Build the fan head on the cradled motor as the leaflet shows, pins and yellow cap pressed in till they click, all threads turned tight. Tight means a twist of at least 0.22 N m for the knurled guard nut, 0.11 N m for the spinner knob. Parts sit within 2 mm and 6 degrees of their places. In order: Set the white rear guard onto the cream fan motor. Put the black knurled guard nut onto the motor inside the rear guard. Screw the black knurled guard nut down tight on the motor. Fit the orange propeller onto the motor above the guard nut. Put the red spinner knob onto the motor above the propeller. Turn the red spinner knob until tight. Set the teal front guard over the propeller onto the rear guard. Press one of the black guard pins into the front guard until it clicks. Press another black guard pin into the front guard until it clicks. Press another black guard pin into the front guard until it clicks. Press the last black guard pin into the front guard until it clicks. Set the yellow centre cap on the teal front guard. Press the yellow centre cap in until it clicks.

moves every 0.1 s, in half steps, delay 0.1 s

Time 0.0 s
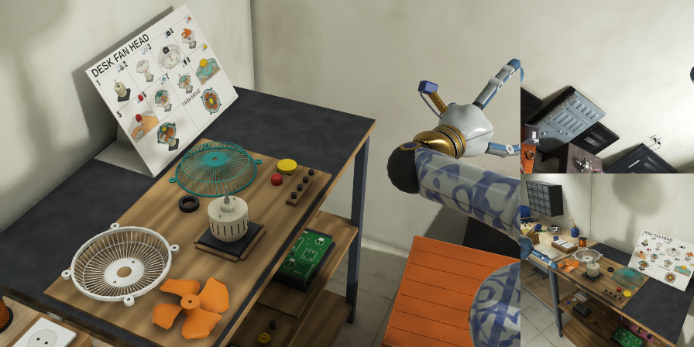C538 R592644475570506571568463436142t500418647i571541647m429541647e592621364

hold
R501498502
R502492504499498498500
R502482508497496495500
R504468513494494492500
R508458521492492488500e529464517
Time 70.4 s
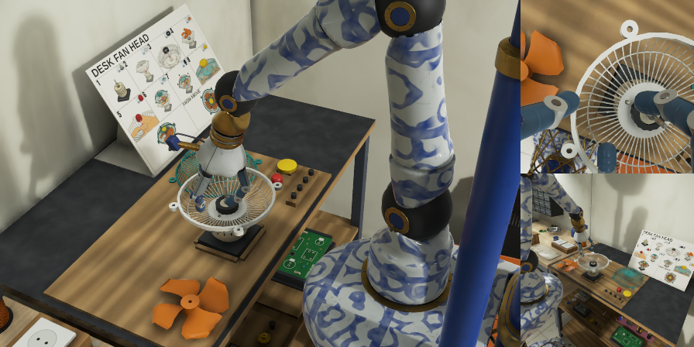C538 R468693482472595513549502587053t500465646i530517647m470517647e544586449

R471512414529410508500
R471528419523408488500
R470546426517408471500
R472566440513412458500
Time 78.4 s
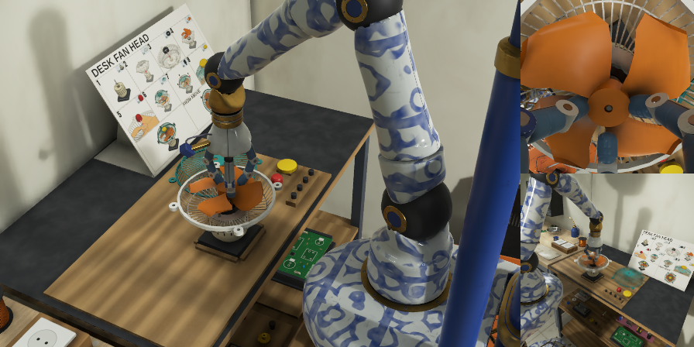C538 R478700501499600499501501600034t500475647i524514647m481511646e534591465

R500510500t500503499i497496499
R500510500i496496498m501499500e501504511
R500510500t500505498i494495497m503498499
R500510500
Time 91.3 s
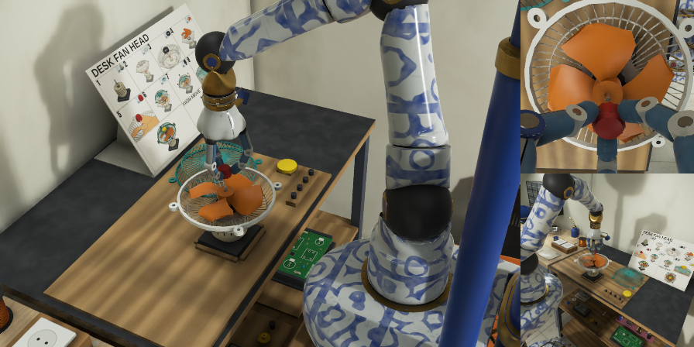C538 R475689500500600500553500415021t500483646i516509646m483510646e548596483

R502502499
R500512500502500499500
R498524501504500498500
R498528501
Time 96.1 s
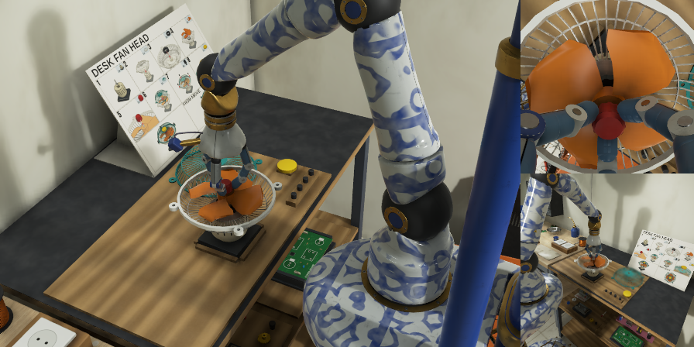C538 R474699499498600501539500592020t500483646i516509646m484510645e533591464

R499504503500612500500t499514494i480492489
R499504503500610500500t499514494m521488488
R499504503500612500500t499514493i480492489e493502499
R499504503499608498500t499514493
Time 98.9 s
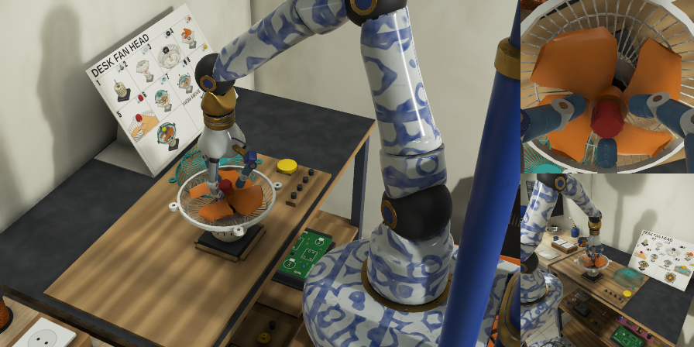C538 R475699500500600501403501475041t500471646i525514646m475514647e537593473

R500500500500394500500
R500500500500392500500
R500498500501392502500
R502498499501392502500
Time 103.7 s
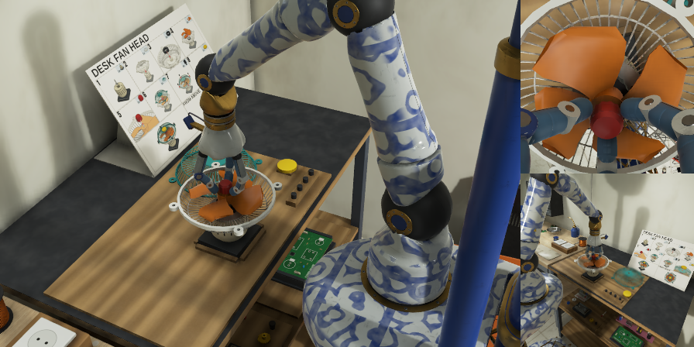C538 R475699500500600500592500539030t500476646i519511646m481511646e531591463

R500498500500392500500
R500500500500394500500
R500500500500392500500
R500500500498392501500t500499501i501500501
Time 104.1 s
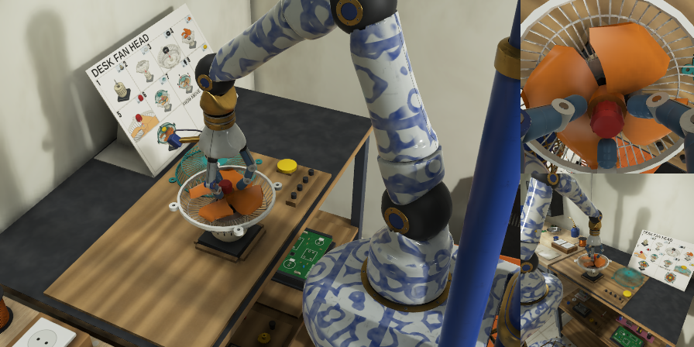C538 R475699500500600500537500593040t500472646i524514646m475514646e532592465

R500500500499392503500e511502517
R500500500501392502500
R500498500501392502500
R500500500500392500500
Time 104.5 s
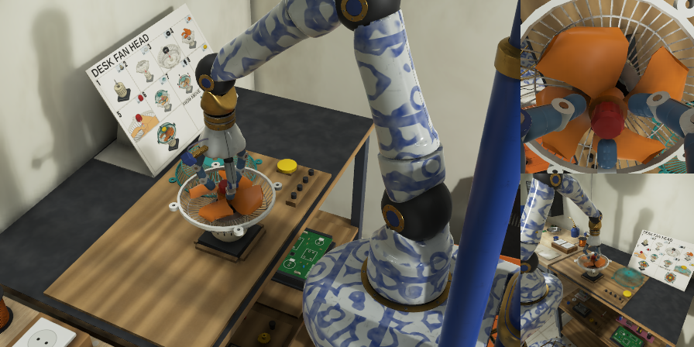C538 R475699500500600500459500591042t500471647i525514647m475514646e534592468

R500500500500392500500
R500500500500392500500
R500498500501392502500
R500498500501392502500
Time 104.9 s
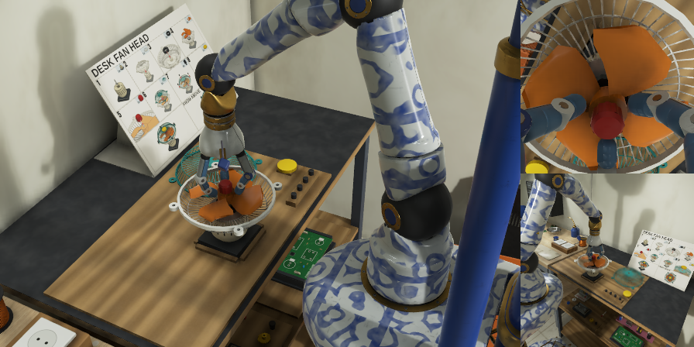C538 R475699500500600500406500534042t500471647i525514647m475514646e535592470

R500500500500392500500e513506522
R500500500500392500500
R500500500501392502500
R500498500501392502500
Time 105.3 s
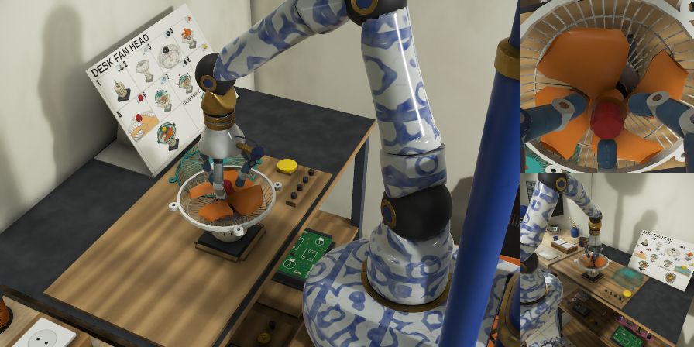C538 R475699500500600500410500457042t500471647i525514647m475514646e538593474

R500498500501392502500
R500500500501392502500
R502500499501392502500
R500500500501392502500t500504500i497499500m502499500e518514536
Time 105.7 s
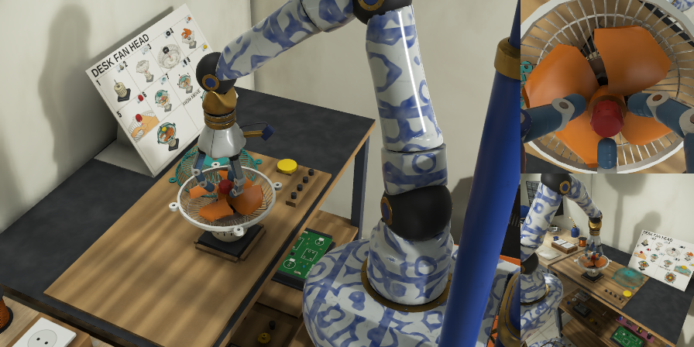C538 R474699500500600500468500405042t500471647i525514647m475514646e540595478

R500498500501392502500t500506500i495498500m504498500
R500498500503398501500t500506500
R500500500503436501500t500506500i495497500m504498500
R500500500500476500500i495497500m504498500
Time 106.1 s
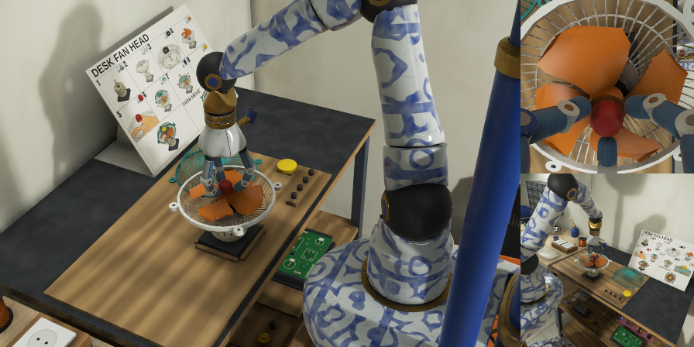C538 R475699500500600500544500410033t500476647i521513647m478513646e544597485

Rm504498500
Rt500503499i497498499m502499499
R500500500500506500500t500507497i493496496m505497497
R500500500500534500500t500505498i495497497m503498498
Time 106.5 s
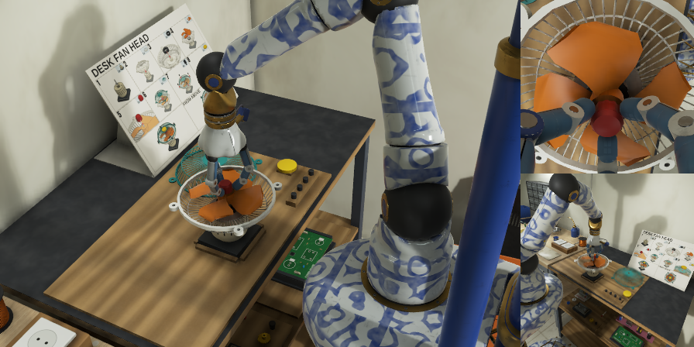C538 R475699500500600500554500416026t500480647i518511647m482511646e545598486

R499500498500566500500t500505498
R499500498499590498500t500506498i493496497m504497499
R500500500499606498500t500508497i490495496m507495498
R500500500499610498500t500510496i488494495m508494497
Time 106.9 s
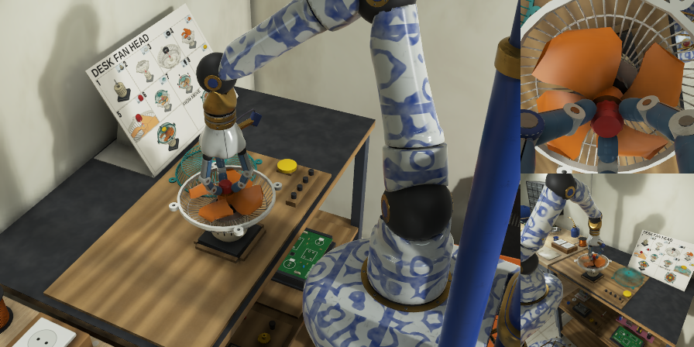C538 R475699500500600500514500401023t500481647i518510646m483510645e542596482

R499500498499610498500i488493494m509494496
R500500500499612498500i489494495m508495496e488492479
R500500500499612498500t500508497i491495496m506496497
R500500500500610500500t500507498i492496497m504496498
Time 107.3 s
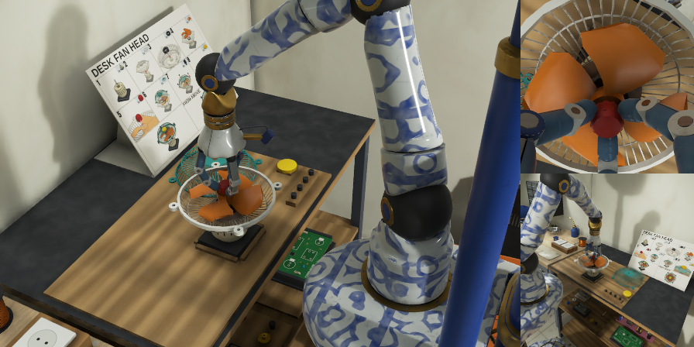C538 R475699500500600500437500422022t500481646i517510646m484510645e539594476

R500500500500610500500t500505498i494496497m503497498
R500502500499612498500i495497498m502497499
R500502500497612499500t500504498i496498498m501498499
R500502500499612498500t500503499i497498499m500498500
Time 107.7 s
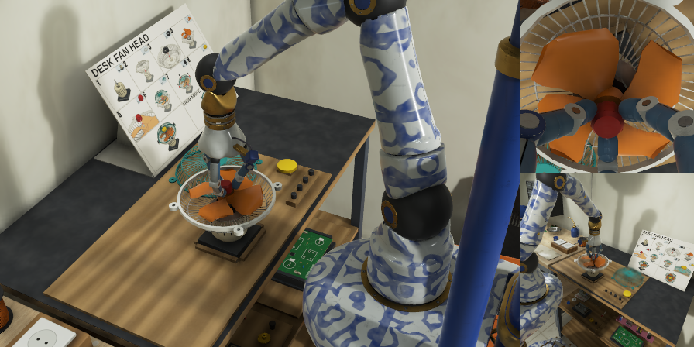C538 R475699500500600501400500492023t500481647i517510647m483510645e536592472

R500502500499610498500e493500490
R500500500500610500500t500505498i494497497m503497498
R501500502500610500500m504497498
R500502500499610498500
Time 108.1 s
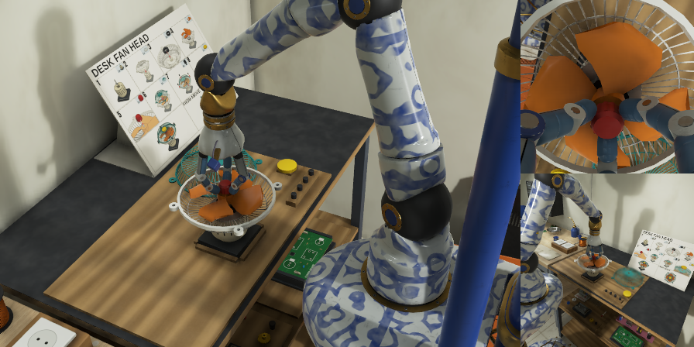C538 R474699500500600500427500568024t500481647i517510647m483510646e534592469

R501502502499612498500i494496497m504497498
R501500502500610500500t500507497i492495496m506495497
R502500499500610500500t500508497i490495496m507495497
R503500501499610498500t500509496i489495495m508494496
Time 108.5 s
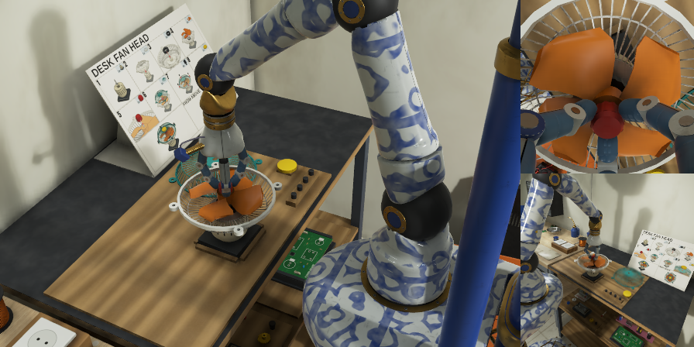C538 R474699500500600500500500600023t500481647i517510646m483510645e532592466

R501500502499612498500e496498496
R500500500502612499500i489495496
R503500501502612499500t500508497i490495496m507495497
R502500499499612498500
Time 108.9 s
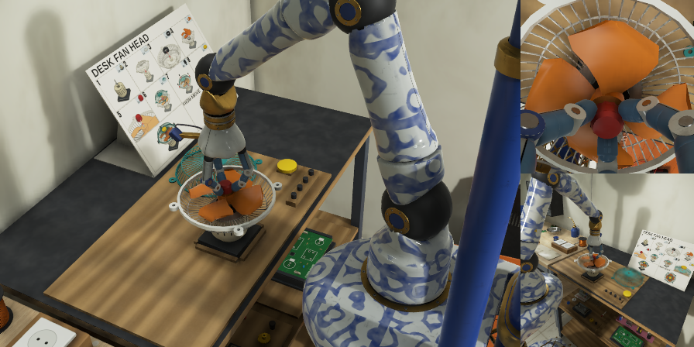C538 R474699500500600500573500569022t500481646i517510646m484510645e531591464

R503500501499610498500
R503500501500608500500t500507497i492496497m506496497
R502500499500598500500t500505498i494498498m504497498
R500500500500560500500t500502499i498499499m502499499
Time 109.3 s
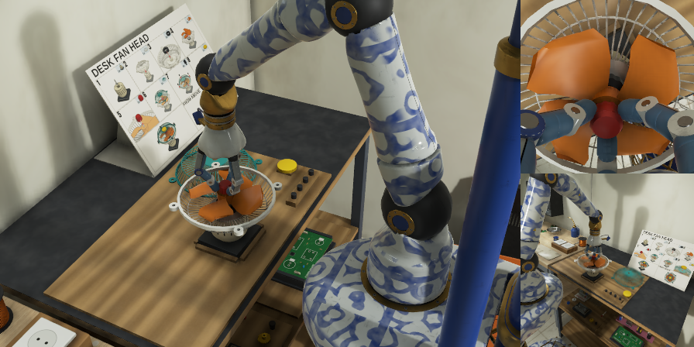C538 R474699500499600500600501495022t500481647i517509646m483509645e530591462

R500500500499514498500t500499500i501500500m500501500
R500500500500460500500i501501500m499501500
R500500500500418500500t500498500i502501500m499501500
R500500500500400500500t500498500i502501500m498501500e509502513
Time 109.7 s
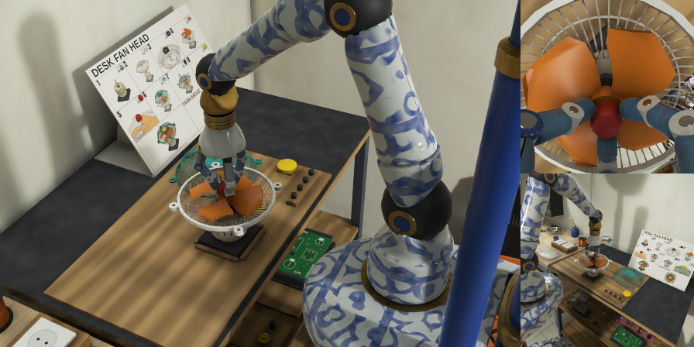C538 R474699500500600499598500481025t500479647i518510647m482510646e529591461

R500500500500396500500t500494500i505503500m495503500
R500500500501396502500t500493499i505503500m494503500
R500500500501396502500m496503501
R500498500501396502500t500498500i503502500m497501501
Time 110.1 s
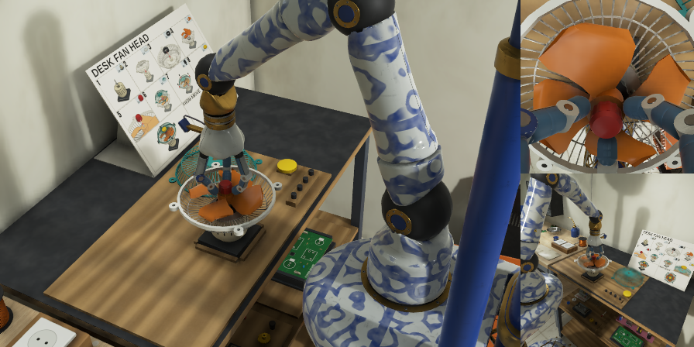C538 R474699500500600500585500553035t500474647i522513646m478513646e531592464

R500498500500398500500
R500500500500396500500m499500500
R500500500500396500500
R500500500500396500500
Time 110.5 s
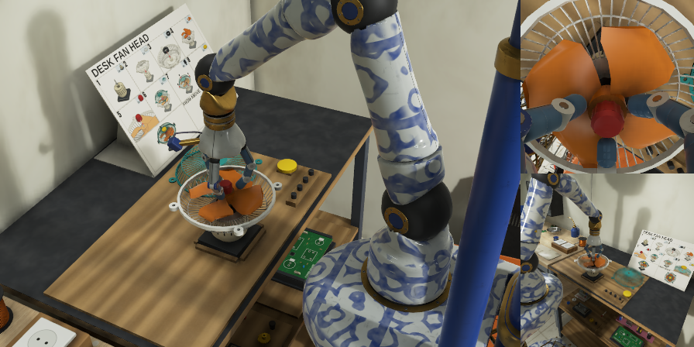C538 R474699500500600500525500597041t500472647i525514646m476514647e532592465

R500500500500396500500
R500500500498398501500e511502517
R500498500498398501500
R500498500501398502500
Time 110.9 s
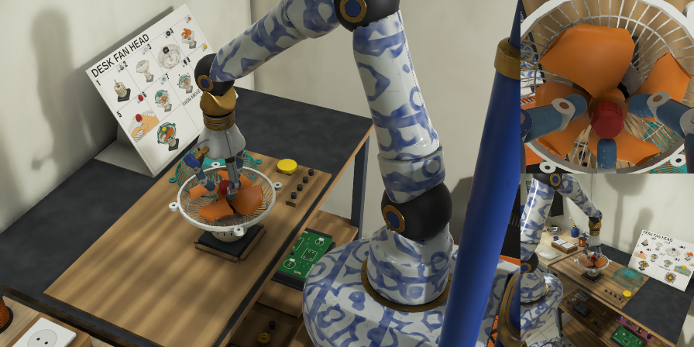C538 R474699500501600500451500587041t500472647i525514646m475514646e533592468

R500500500501396502500
R500500500500396500500
R500500500500398500500
R500500500501398502500
